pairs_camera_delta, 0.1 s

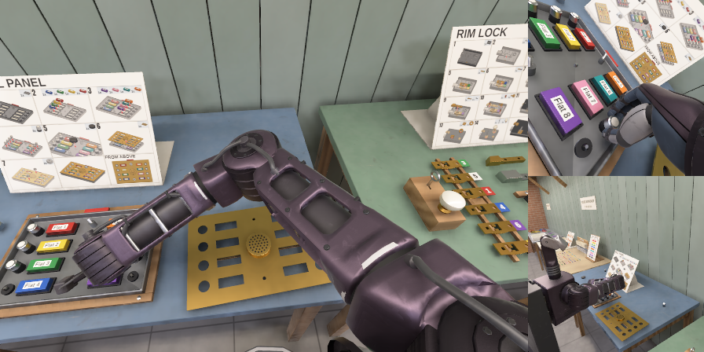R -291 170 555, -2 65 76, -44 -69 57, 18, tips 13 22 104, 20 52 106, 5 52 105, -8 35 47, -18 34 43. Base. Camera 563, 0 -65 -76

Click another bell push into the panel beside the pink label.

position x=+0 y=-6 z=-7 rotation rx=-0.3 ry=+0.6 rz=-0.5 grip=+3 thumb thumb_x=+0 thumb_y=-1 thumb_z=+0 index index_x=+0 index_y=+1 index_z=+0 middle middle_x=+0 middle_y=+1 middle_z=+0 ring ring_x=+0 ring_y=+0 ring_z=+0 little little_x=+0 little_y=+0 little_z=+0 | base forward=+0 left=+0 turn_left=+0.0
